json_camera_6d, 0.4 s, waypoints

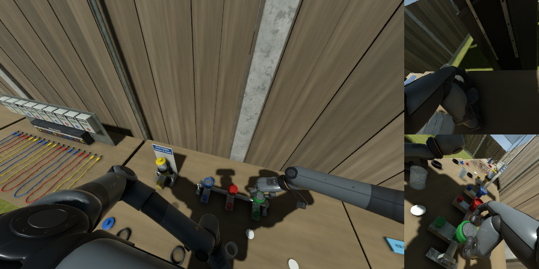R 283 300 666, -3 72 69, -96 -22 19, 18, tips 17 22 108, 26 69 109, 6 45 65, -13 42 58. L 59 553 544, 1 76 66, -48 -57 66, 29, tips 17 -15 108, 27 -78 109, 6 -44 75, -13 -40 66. Base. Camera 776, 0 -73 -68
{"right": {"position": [0.283, 0.300, 0.666], "rotation": [-0.292, 0.657, -0.695, -0.956, -0.223, 0.191], "gripper": 0.018, "thumb": [0.017, 0.022, 0.108], "index": [0.026, 0.069, 0.109], "middle": [0.006, 0.045, 0.065], "ring": [-0.013, 0.042, 0.058]}, "left": {"position": [0.059, 0.553, 0.544], "rotation": [-0.877, 0.321, -0.359, -0.481, -0.572, 0.665], "gripper": 0.029, "thumb": [0.017, -0.015, 0.108], "index": [0.027, -0.078, 0.109], "middle": [0.006, -0.044, 0.075], "ring": [-0.013, -0.040, 0.066]}, "base": [0.000, 0.000, 0.000]}

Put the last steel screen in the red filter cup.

{"right": {"position": [0.283, 0.300, 0.666], "rotation": [-0.316, 0.652, -0.690, -0.948, -0.239, 0.209], "gripper": 0.022, "thumb": [0.016, 0.020, 0.108], "index": [0.026, 0.072, 0.109], "middle": [0.006, 0.045, 0.066], "ring": [-0.013, 0.041, 0.059]}, "left": {"position": [0.059, 0.553, 0.543], "rotation": [-0.877, 0.321, -0.358, -0.481, -0.572, 0.665], "gripper": 0.019, "thumb": [0.017, -0.021, 0.108], "index": [0.026, -0.069, 0.109], "middle": [0.006, -0.044, 0.075], "ring": [-0.013, -0.040, 0.066]}, "base": [0.000, 0.000, 0.000]}
